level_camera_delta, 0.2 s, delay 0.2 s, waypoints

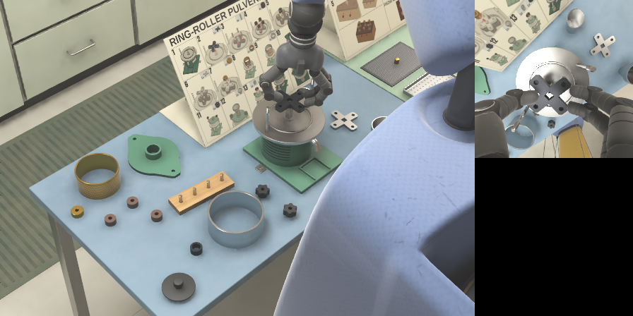R 152 1184 1363, -4 100 2, 100 4 -2, 49, tips 0 -37 162, 15 35 161, -15 34 160. Base. Camera 1360, 1 71 70, 100 -1 0

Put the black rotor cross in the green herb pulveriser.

R500507500500500499485t500509496i500494498m500493498 B500501499
